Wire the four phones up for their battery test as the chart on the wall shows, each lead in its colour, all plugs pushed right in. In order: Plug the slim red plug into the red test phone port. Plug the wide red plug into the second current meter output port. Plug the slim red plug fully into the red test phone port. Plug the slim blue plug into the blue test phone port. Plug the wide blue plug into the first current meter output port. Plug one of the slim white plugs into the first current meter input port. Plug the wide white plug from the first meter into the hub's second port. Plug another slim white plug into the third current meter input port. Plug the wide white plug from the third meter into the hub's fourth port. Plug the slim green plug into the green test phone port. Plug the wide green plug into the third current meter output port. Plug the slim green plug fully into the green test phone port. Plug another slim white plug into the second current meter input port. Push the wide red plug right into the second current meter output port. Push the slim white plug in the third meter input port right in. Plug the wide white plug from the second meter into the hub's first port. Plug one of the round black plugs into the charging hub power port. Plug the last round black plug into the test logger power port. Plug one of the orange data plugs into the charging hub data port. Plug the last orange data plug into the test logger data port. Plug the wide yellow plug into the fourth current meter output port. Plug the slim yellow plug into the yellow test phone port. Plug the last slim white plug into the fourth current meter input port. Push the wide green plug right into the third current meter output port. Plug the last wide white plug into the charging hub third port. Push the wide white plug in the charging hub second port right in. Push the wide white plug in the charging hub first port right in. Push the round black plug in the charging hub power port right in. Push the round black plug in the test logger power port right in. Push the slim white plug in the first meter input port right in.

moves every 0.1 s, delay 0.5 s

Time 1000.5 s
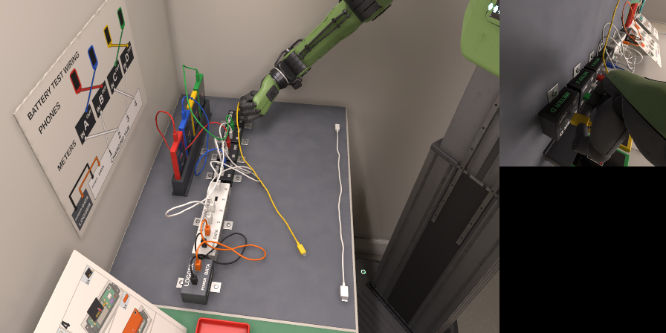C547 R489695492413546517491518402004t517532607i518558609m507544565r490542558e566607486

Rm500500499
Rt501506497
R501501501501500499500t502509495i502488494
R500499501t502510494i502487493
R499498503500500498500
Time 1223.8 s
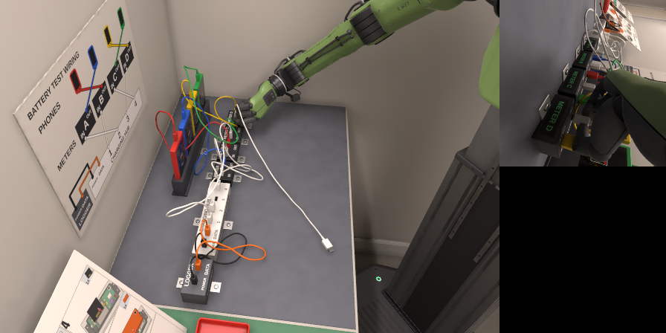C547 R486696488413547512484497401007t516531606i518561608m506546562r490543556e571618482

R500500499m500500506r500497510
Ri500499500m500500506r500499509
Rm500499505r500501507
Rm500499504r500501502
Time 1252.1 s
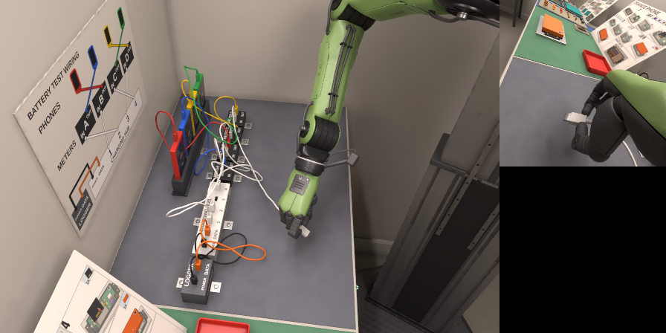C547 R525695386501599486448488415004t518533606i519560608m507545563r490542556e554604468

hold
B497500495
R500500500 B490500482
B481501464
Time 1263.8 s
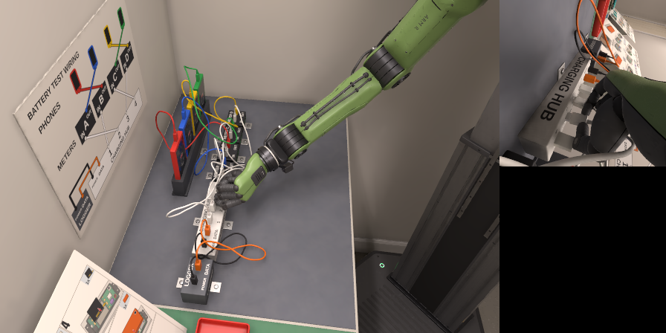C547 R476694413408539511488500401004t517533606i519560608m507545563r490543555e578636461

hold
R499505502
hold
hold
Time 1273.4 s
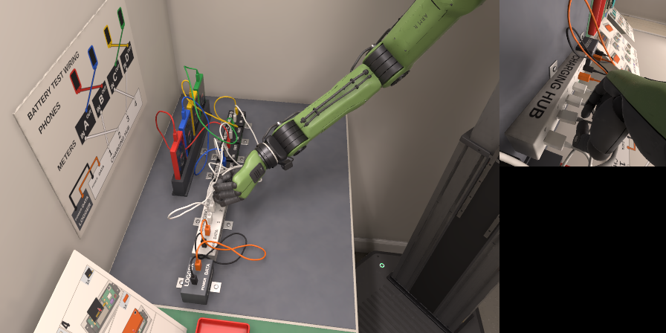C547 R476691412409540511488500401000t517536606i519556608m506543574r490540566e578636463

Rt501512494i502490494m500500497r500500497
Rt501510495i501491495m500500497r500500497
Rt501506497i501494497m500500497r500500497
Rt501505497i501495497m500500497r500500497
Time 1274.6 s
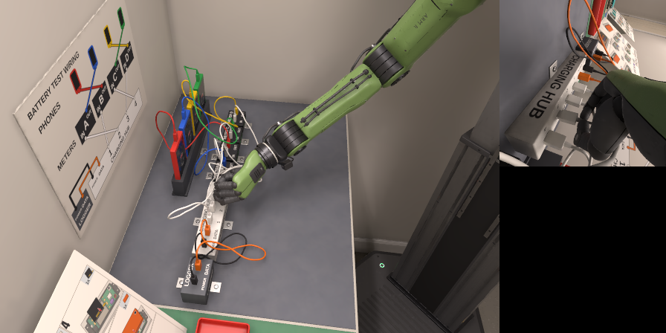C547 R476691412409540511488500401000t517538606i519552608m507543566r490540559e578636463

R500506502t502510495i502490494
R500506503t502511494
hold
R500506502i502489493
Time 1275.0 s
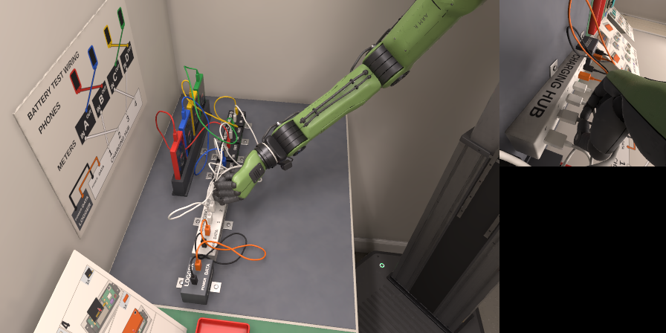C547 R475691413409539511488500401000t517538606i519552608m507544564r490542556e578636462

hold
hold
hold
R501507503
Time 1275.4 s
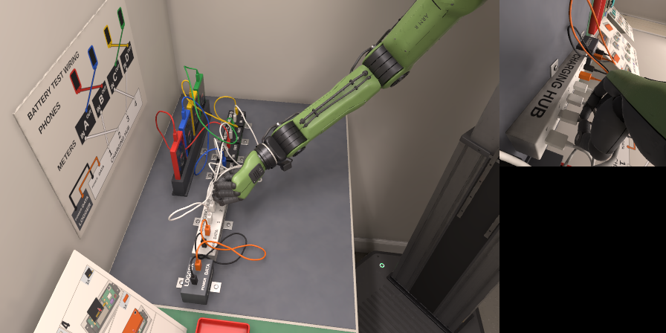C547 R475691413409539511488499401000t516538606i519552608m507545563r490543556e578636462

hold
R501508503
R500509503
R500510503
R501511504
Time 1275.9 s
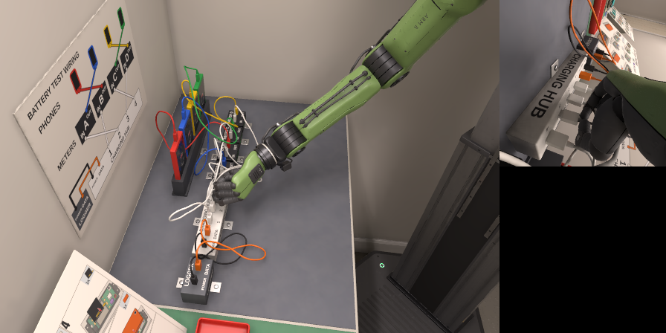C547 R475691413409539511488499401000t516538606i519552608m507545563r490543556e577636462

R501512505
hold
hold
R500506502
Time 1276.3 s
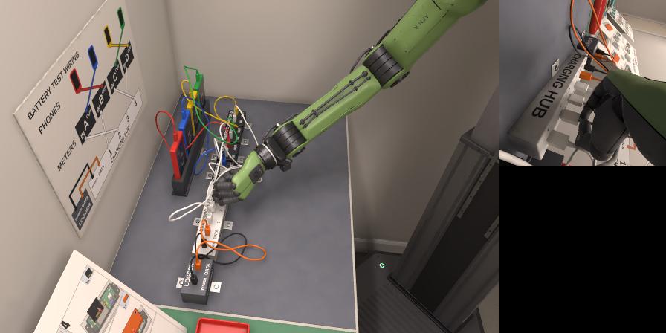C547 R475691413408538511488499401000t515538606i519552608m507545563r490543556e577636461

R500503501t503509495i502492494m500499501r500499501
R500502501t503503498i501499497m500501504r500499505
R501500500t502498500i499506499m500499509r500497509
R504499499t502496501i499507500m500499510r500498508
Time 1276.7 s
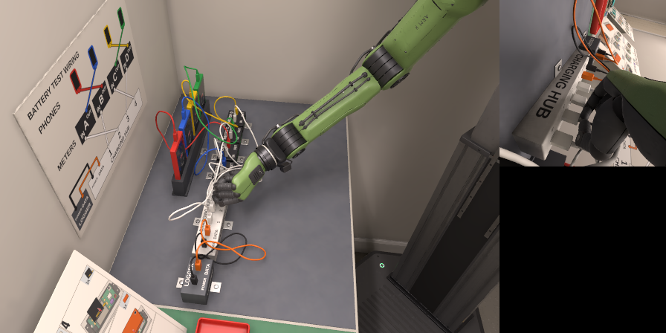C547 R475693413408538511488499401000t515538606i519552608m507545563r490543556e577636461

R507498498500499499500t501495501i499507501r500499505
R510497498t500497501i499503501r500500503
R512497499500499499500
R509498499i500499500r500500501
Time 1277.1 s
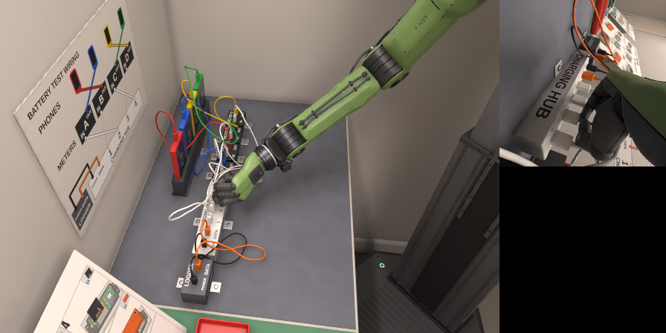C547 R475693413409539511487500401000t516538605i519553608m507545564r490542557e578636461

hold
hold
hold
R499501492
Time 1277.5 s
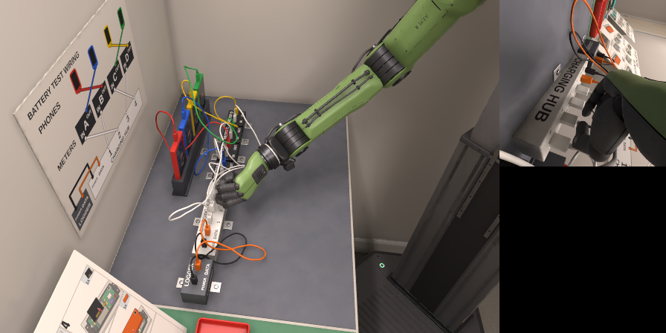C547 R478692413409540511488500401003t518534606i518560608m507544574r490540565e580636463

R497501484501501500500
R494500480
R493500481501501500500
R496501488501501500500
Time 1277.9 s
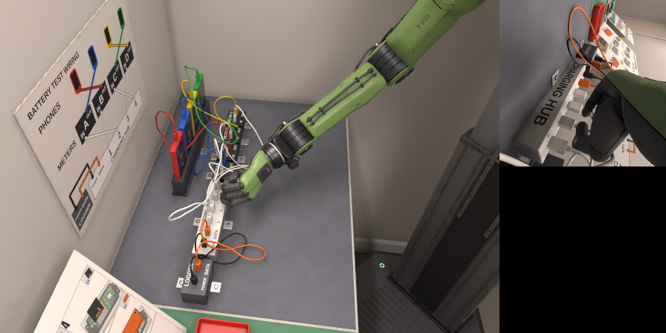C547 R480691412409541510489500401003t517534607i518560608m507544574r490540566e581636464

hold
hold
hold
hold
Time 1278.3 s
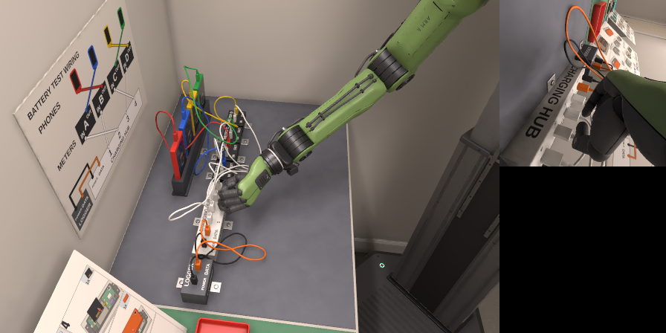C547 R479692407409541511488501401003t517534607i518560608m507544574r490540566e580638459

hold
R497499500
R494498500
R492498500500501500500
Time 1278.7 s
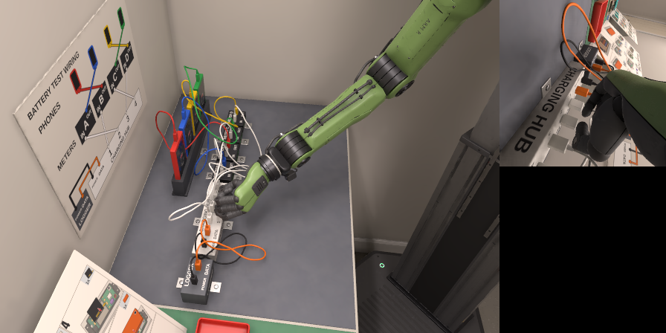C547 R477692404409541512487502401003t517534607i518560608m507544574r490540566e580639456

R492499500500501500500
R493499500
R495499501
Rt500501500
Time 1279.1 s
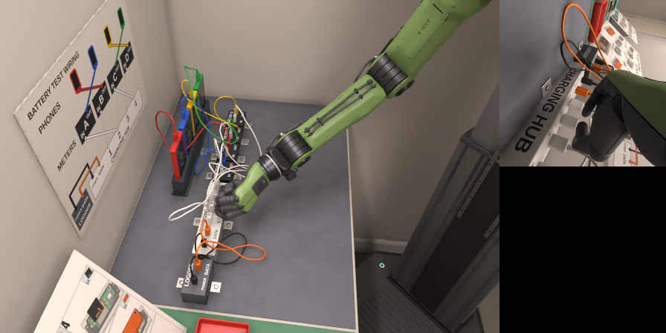C547 R477692404409541513487502401003t517534607i518560608m507544574r490540566e579639456

hold
R499500500500500500500
hold
Rt499504500i500496500
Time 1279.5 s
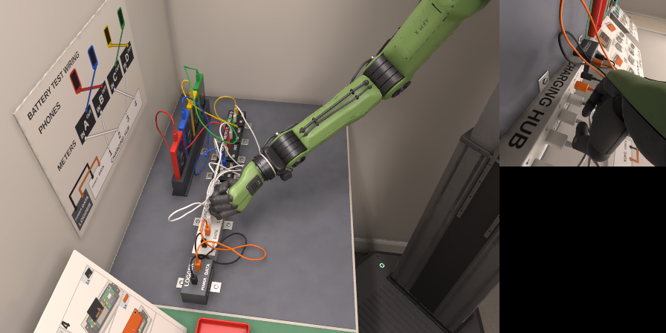C547 R474691404410540514486502401003t518534607i518560608m507544574r490540566e577638455

Ri501495500
hold
Rt500503500i501495500
Ri500495500
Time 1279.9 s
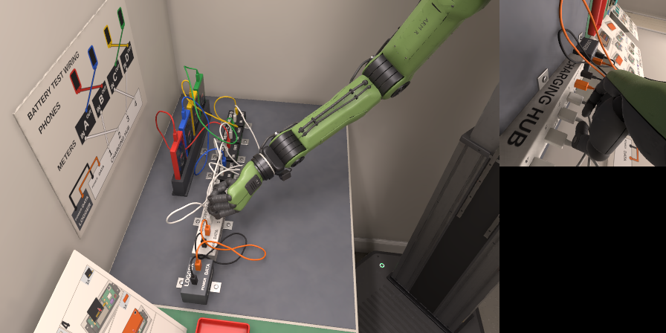C547 R474691404409540514486502401002t518534607i518560608m507544574r490540566e577638455

Rt500499499i500495499
Rt500501498i500497498r500500499
Rt500505497i501495497m500500498r500500498
Rm500500497r500500497
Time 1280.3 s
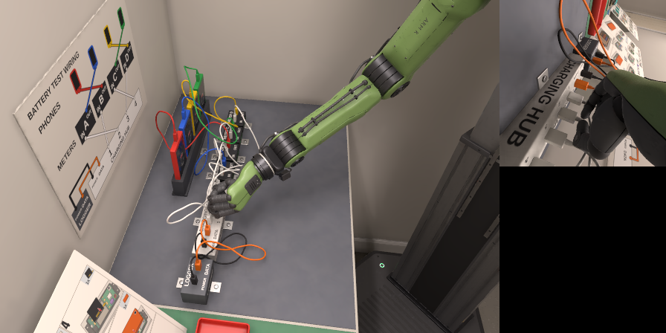C547 R473691405409540514486502401000t517537607i519555608m507544574r490540566e577638455

Rm500500497r500500497
Rm500500497
Rr500501498
hold
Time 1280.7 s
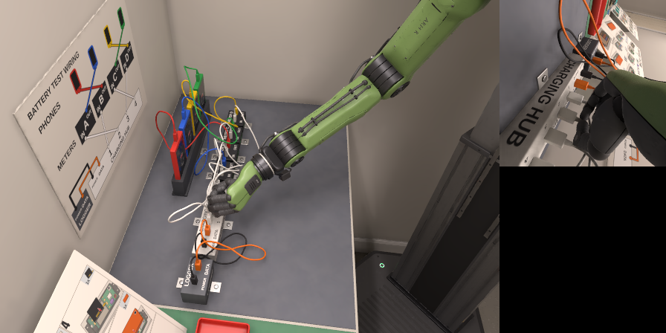C547 R473691404409540514486502401000t518536607i519552608m507544574r490540566e577638455

hold
R501501499
hold
R501502499
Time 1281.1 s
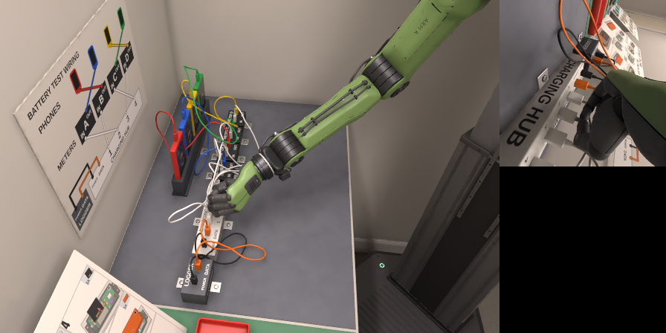C547 R473691404409540514486502401000t517537606i519552608m507544570r490541562e577638455

R502503499
R502503500
R502504500
hold
Rt502506497i501494497m500500499r500500499
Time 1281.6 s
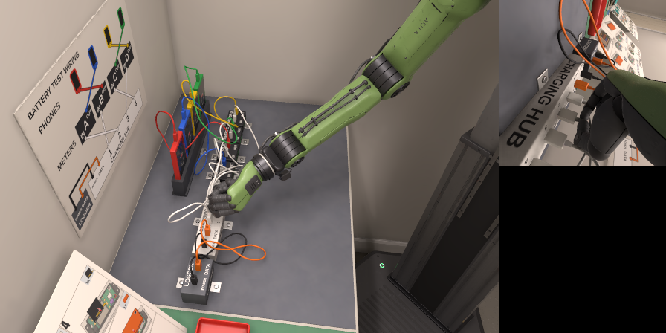C547 R473691404409540514486502401000t517537606i519552608m507544569r490541562e577638455

hold
Rt502507496i501493496m500500498r500500498
hold
R500504501t503509495i502492495m500500497r500501498
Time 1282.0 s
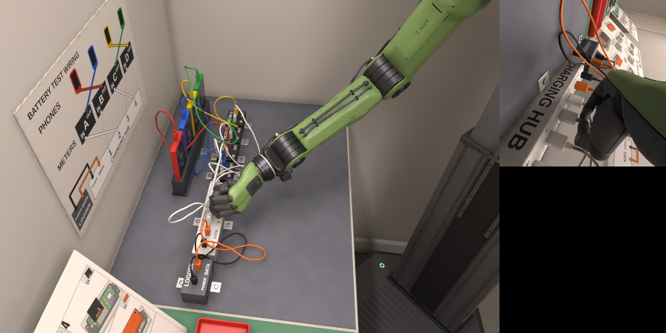C547 R474691404409540513486501401000t516538606i519552608m507544569r490541562e577639454

R500505502
R501506502t503510494i502491494r500501498
R501507503t503511494i502490494m500501498
R501508503
R501509503
R501510503t503512494i502489493m500500499r500500499
R501510503
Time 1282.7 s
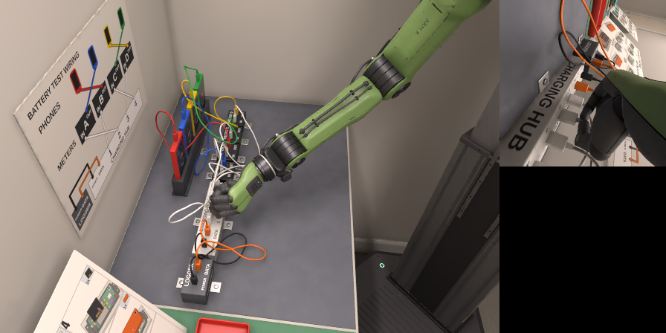C547 R474691404409540513486501401000t516538606i519552608m507544566r490542559e577639454

hold
R501509503
hold
hold
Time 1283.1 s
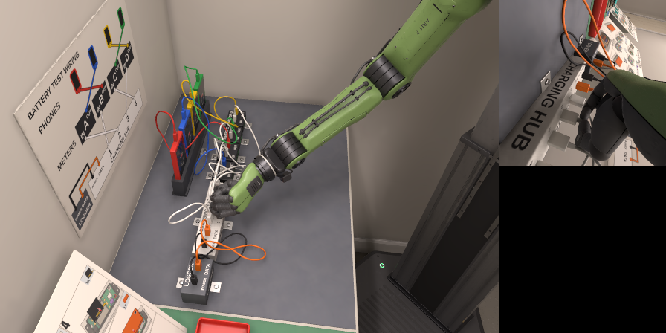C547 R474692404409539513486501401000t515538606i519552608m507545564r490543557e577639454

R500506502t505510495i502490493
R500504501t504505497i501497496m499499504r500499503
R500502500t503499500i499505499m499499509r500497507
R501501500t503496500i499507499m499500508r500498507
R504500499t503496501i499507500m500500506r500499506
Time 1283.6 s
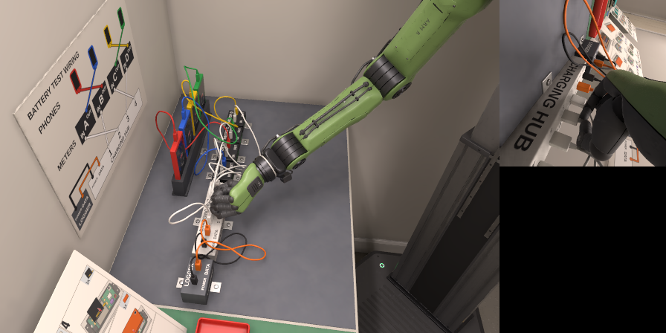C547 R474692404409539513486501401000t514538606i519552609m507545563r490543557e577639454

R506498498500499500500i499506501r500500504
R509497498500499500500i499502500m500500502r500500502
R510497499500499500500
Ri500499500m500500501
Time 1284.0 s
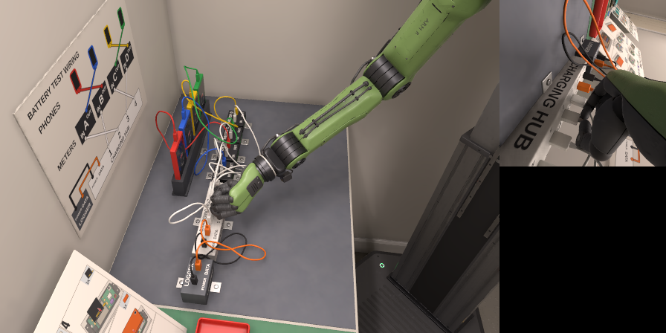C547 R475693405410540514486501401000t516538606i519555607m506543569r490540561e577639454

R502499500
R500499499500500500500i500499500
hold
R500500499
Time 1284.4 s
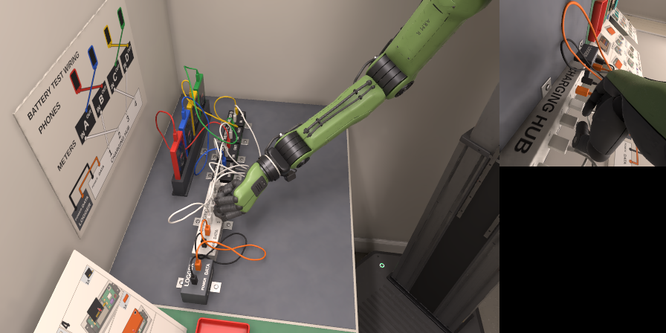C547 R477692404410541512487502401003t518534606i518561608m506544573r490540566e579639456

R499500492
R498500485
R495499481500500501500
R494499482
R496499489
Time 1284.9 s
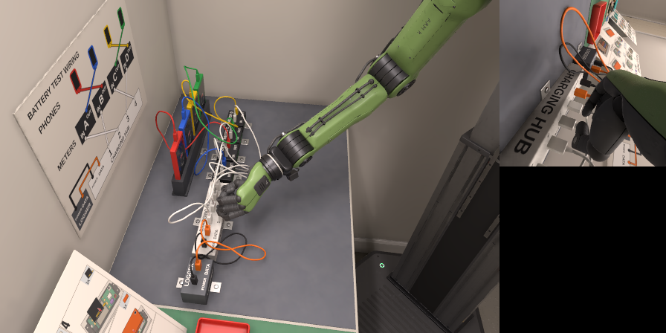C547 R479691404410541512488502401003t518534607i518560608m506544574r490540566e581639456

hold
R501500500
hold
hold
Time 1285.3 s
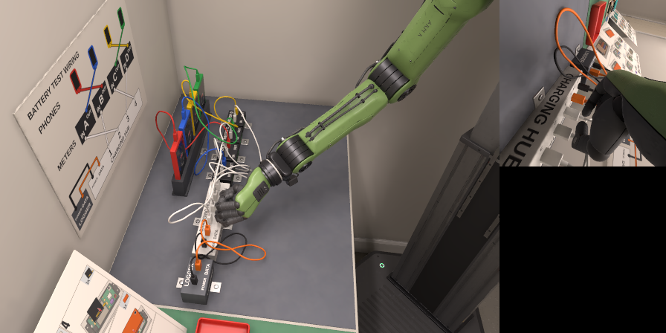C547 R477691399409540512487502401003t518534607i518560608m506544574r490540566e580640452

hold
R497499499
R494499500500500500500
R492499500501501500500
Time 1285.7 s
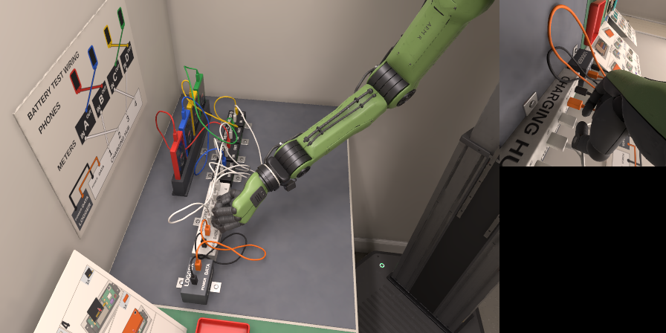C547 R476691396409540512487501401003t518534607i518560608m506544574r490540566e579640449

R492500501
R494500500
R496500500
R497500500
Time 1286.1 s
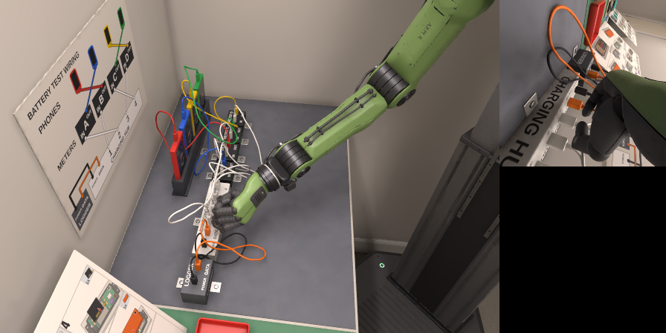C547 R476691396409540512487501401003t518534607i518560608m506544574r490540566e579640449

hold
R498500501500500500500
Ri500499500
Rt500503500i501496500
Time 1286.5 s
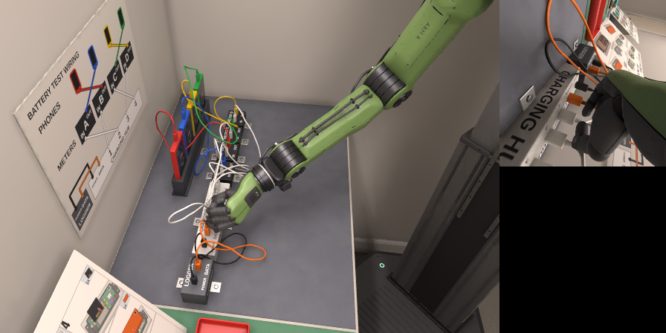C547 R473691396409540514486502401003t518534607i518560608m506544574r490540566e577640448

Rt500504500i501495500
hold
R498501501500500500500t499503500i500495500
Ri500495500
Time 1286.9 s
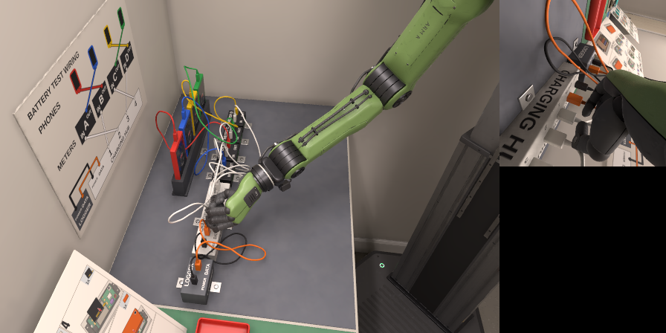C547 R473691396409540514486502401003t518534606i518560608m506544574r490540566e576640448

Ri501495500
Ri501495499
Rt501502499i501496498
Rt501506497i501494496m500500497r500500497
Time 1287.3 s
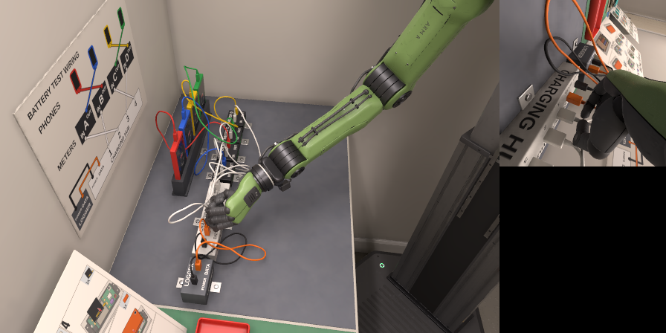C547 R473691396409539514486502401000t518537607i519556608m506544574r490540566e576640448

hold
Rm500500497r500500497
Rm500500497r500500497
R501501499i501493496m500500497r500500497
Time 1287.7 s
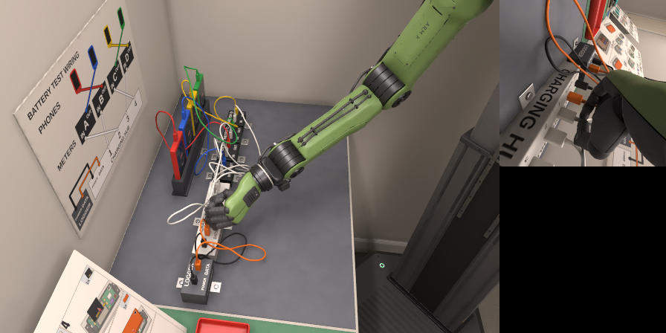C547 R472691396409539514486502401000t517538607i519552609m506544574r490540566e576640448

R502501499t501507496m500500497
R503502500i501493495m500500497r500501497
R503503500t501509495i500492494m500500497
R503504501500500500500t501510494i500490493m500500497r500501497
R502505501t501511494m500500497r500501498
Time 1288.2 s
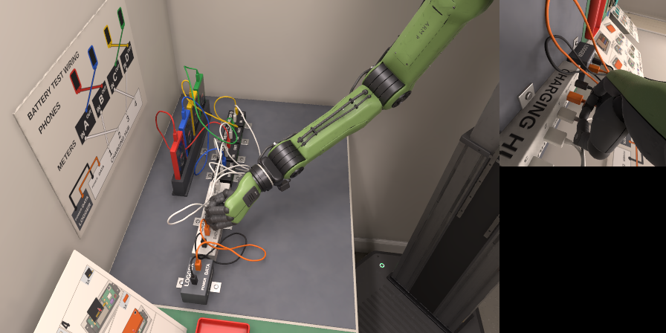C547 R472691396409539514486502401000t518538607i520552609m506544571r490540562e576640448

R502504501500500500500i502489492
R502505501t503512493m500501498r500501499
R501507502r500501499
R501508503501500500500i503488492
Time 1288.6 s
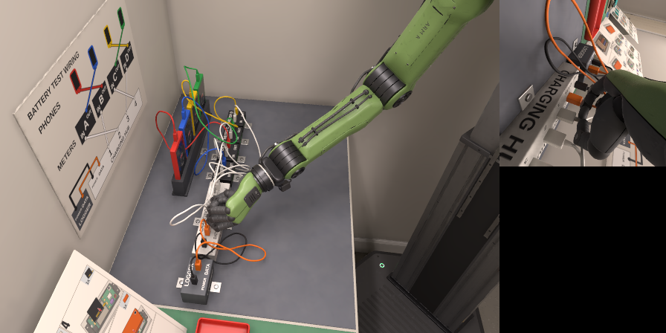C547 R473691396409539513486502401000t517538607i521553609m506544567r490541559e576640448

R501508503
R501509503
R501510503
R501511503
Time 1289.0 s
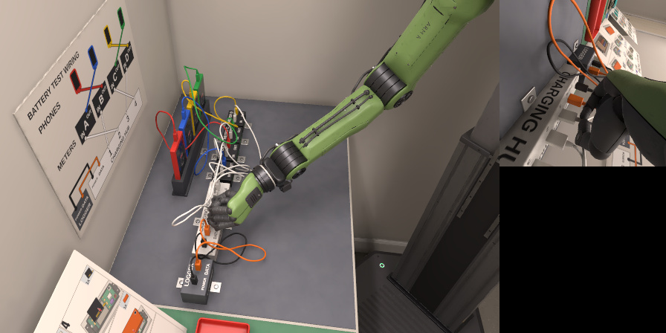C547 R474691396409539513487501401000t516539606i519553609m506544564r490542557e577640448

hold
hold
R501507502i503488492
R500504501t504508496i502492494m500500502r500499502
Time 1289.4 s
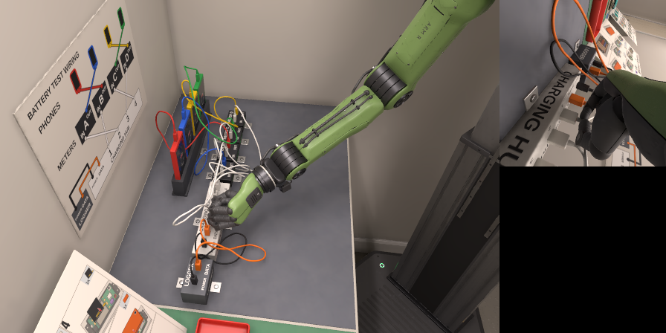C547 R473692396408537513487501401000t515539606i519553609m506545563r490543556e577640447

R500503501t503501498i500500497m500500504r500498506
R501501500t503496500i499506499m500498508r500497507
R504501499t503495501i499507499m500499509r500498507
R506498498500499500500t502495501i499506500m500498505r500500505
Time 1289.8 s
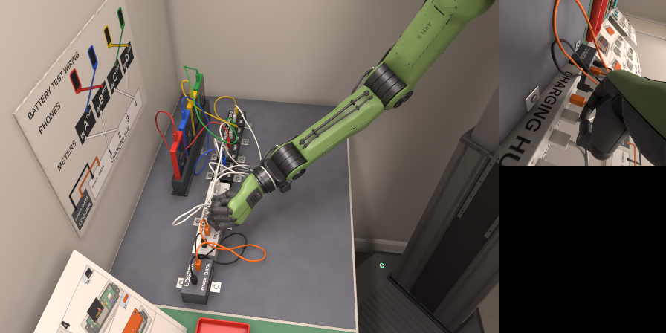C547 R473692396408537512487501401000t515539606i519553609m506545563r490543556e576640447

R509497499t500498501m500500502
R509497499499499500500i499500500m500501502
R506499499i500499500m500501502
hold
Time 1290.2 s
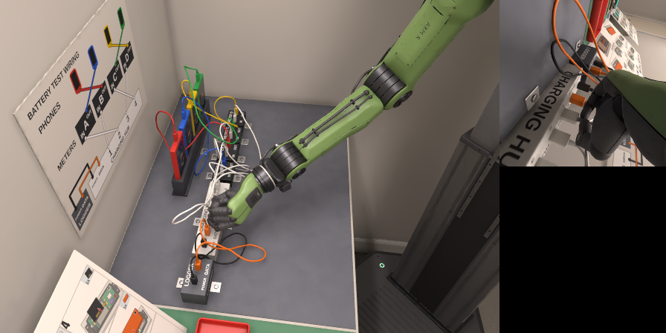C547 R474692396409539513487502401000t516538605i519555608m506544567r490541561e577640448

hold
hold
R498499484500501499500
R496499468500501497500
